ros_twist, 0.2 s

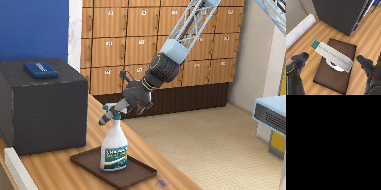R 457 639 227, 49 39 -78, 55 -83 -7, 134, tips 0 -81 176, 30 123 159, 0 76 178, -30 125 156. Camera -1023 1377 888, 82 -47 -33, -47 -88 8

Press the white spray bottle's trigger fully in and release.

twist: {linear: {x: -0.009, y: 0.004, z: -0.007}, angular: {x: 0.22, y: -0.08, z: -0.64}}
gripper: {position: 0.128}
thumb: {thumb_x: 0.000, thumb_y: 0.008, thumb_z: 0.000}
index: {index_x: 0.000, index_y: 0.000, index_z: 0.000}
middle: {middle_x: 0.000, middle_y: -0.019, middle_z: 0.000}
ring: {ring_x: 0.000, ring_y: 0.000, ring_z: 0.000}
